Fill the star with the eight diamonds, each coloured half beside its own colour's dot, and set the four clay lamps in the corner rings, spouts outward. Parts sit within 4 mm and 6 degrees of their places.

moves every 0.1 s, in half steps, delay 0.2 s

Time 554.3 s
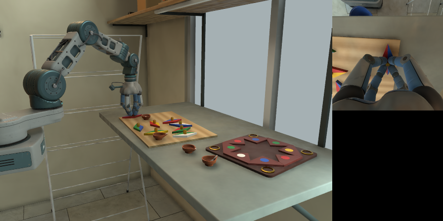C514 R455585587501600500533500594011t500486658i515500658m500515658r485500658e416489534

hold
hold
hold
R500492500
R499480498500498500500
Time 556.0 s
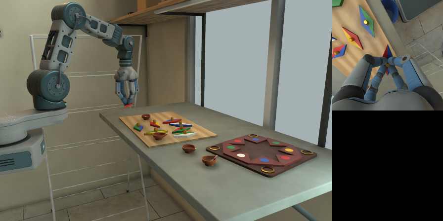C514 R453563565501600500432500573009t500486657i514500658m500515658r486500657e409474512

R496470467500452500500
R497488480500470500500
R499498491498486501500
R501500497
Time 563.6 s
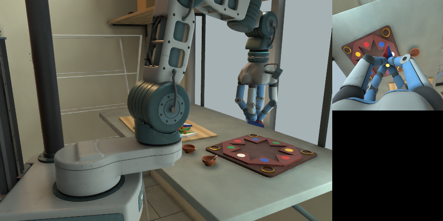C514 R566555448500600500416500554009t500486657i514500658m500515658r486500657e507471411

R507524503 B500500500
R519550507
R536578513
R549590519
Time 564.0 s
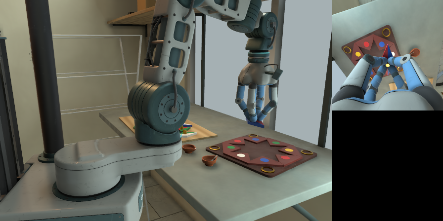C514 R566556449500600500416500554009t500486657i514500658m500515658r486500657e508471411

R555574520
R553548521502498499500
R541530517
R527526509
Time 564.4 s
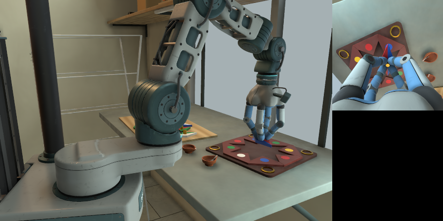C514 R576573452499600500416500554009t500486657i514500658m500515658r486500657e520477418

R512524504
R503520501
R500514500i493499496r507499496
R500508500i493499496r507499496
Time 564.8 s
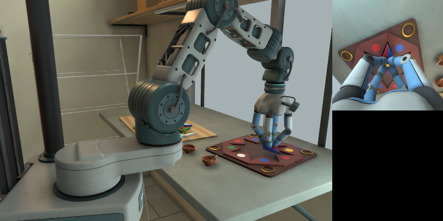C514 R582579455500600501416499554009t500486657i514500658m500515658r486500657e527481421

R500504500i492499496r507499496
hold
hold
hold
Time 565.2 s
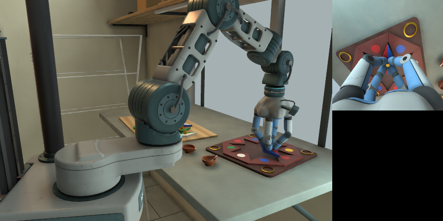C514 R582581455500600501416500554009t500486657i514500657m500515658r486500657e527482422

R499504498i492499496r507499497
R500510496500502500500i492499496r507499497
R500510496i492499496r507499497
R499508498i492499496r507499496
R500510500i492499496r507499496
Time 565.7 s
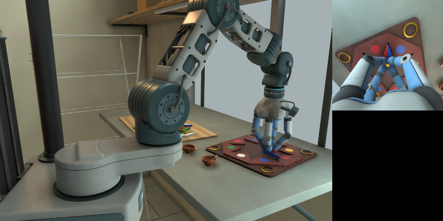C514 R582582454500600501416500554009t500486657i514500657m500515658r486500657e528482422

R500514500i492499496r507499496
R500512500i492499496r507499497
R500508500t500505497i492499496r507499497
Ri492499496r507499497
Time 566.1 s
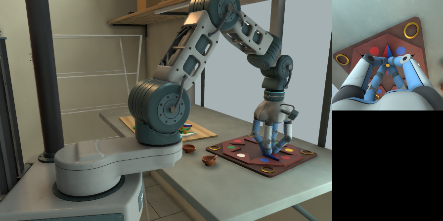C514 R582584454500600501416500554009t500486657i514500657m500515658r486500657e528482422

Ri493499497r507499497
R500500500t500505498i493499497r507499497
Ri493499497r507499497
Ri492499496r507499497
Rt500503499i496499498m500496498r503499498
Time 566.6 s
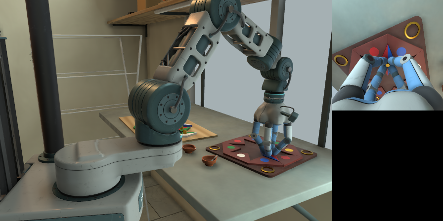C514 R582585454500600501416500554009t500486657i514500657m500514657r486500657e529483422

R500498500t500500499i500500499m500499500r500500499
R500496500t500498500i502500500m500502500r498500500
R500494500t500496500i504500500m500504500r496500500
R500494500t500494500i506500500m500506499r494500500
hold
Rm500503500
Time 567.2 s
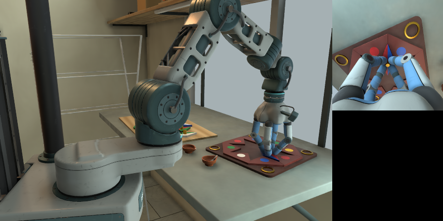C514 R582585454500600501416500554014t500484657i517500658m500517658r483500657e528483422

hold
hold
R500490500
R498478501
R490468506500506500500
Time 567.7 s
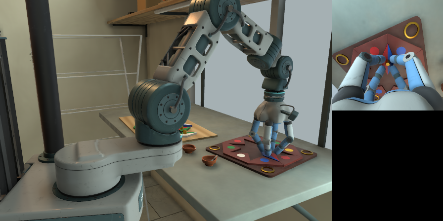C514 R582584454500600501416500554023t500479657i522500658m500521657r479500657e528483422

R480464517500512500500
R462468530500522500500
R446474545498534501500
R426486562498546501500
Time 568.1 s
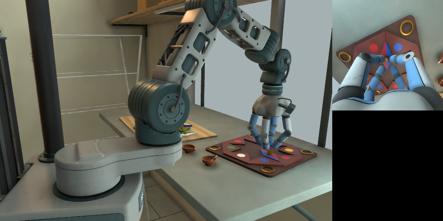C514 R580579456500600501418500558024t500479657i522500658m500522658r478500657e525480421

R416494573500554500500
R409500577500556500500
R408500576500558500500
R408500576501558502500
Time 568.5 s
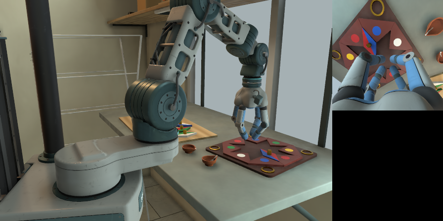C514 R566575468501600500440500580024t500479657i522500658m500522658r478500657e516477427

R408500576499558503500
R411500576499558503500
R409500577500558500500
R409500577500558500500
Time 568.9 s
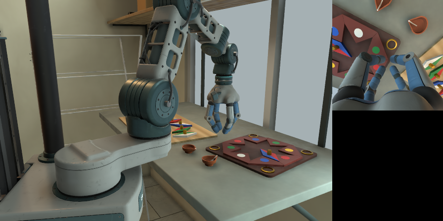C514 R547575484500600500478500597024t500479657i522500658m500522658r478500657e505475436

R411500573500556500500
R422500564501550502500
R435500554501542502500
R455506537501530502500
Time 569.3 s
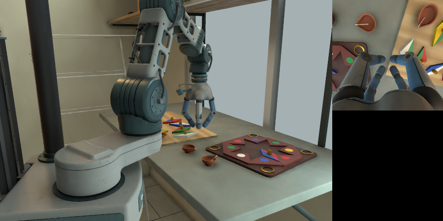C514 R528575500501600499519501598024t500479657i522500658m500522658r478500657e495476446

R473514524500518500500
R487520510
R497522502
R500516500
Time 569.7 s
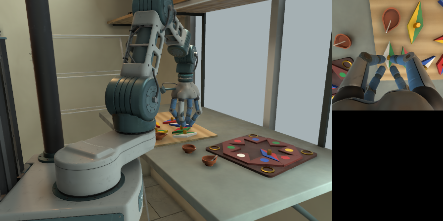C514 R517577509500600499541501591024t500479657i522500658m500522658r478500657e490477452

R502508499
R502504499
hold
hold
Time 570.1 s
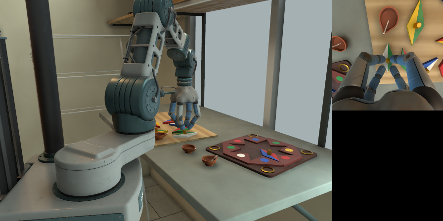C514 R517580510500600499542501591024t500479657i522500658m500522658r478500657e491478454

R500498500
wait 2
R503510501500502500500t500504500i495500500m500495500r505500500
R504520502
R504522502t500504500i495500500m500495500
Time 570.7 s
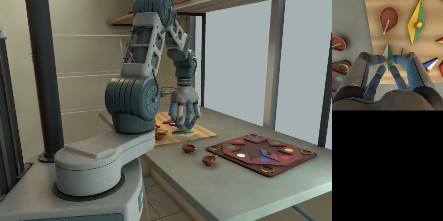C514 R517580510500600499542500591023t500479657i522500658m500521658r479500657e491478453

R501518502t500504500i495500500m500495500r505500500
R500512500t500504500i495500500m500495500r505500500
R499508498t500504500i495500500m500495500r505500500
Rt500501499i497500498m500497498r503500498
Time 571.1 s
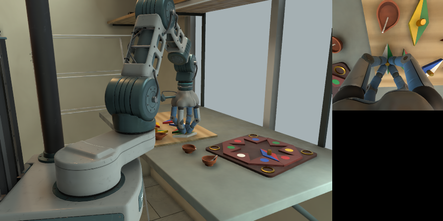C514 R517585510500600499543501591012t500484657i516500658m500515658r484500657e492480456

Rt500504497i492500495m500492495r507500495
Rm500491495r508500495
Rm500492496r507500496
hold
